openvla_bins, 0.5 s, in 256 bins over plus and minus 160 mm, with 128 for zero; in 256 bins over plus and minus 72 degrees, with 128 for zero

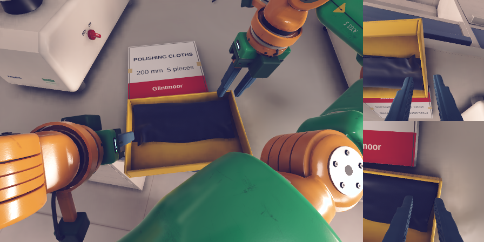R 108 -66 404, -16 42 89, 98 -4 19, 30. L -118 32 344, 1 -2 100, -99 14 1, 29. Camera 1199, 0 -50 -87

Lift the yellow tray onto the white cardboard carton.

142 133 125 126 127 129 97 128 128 128 128 128 128 91
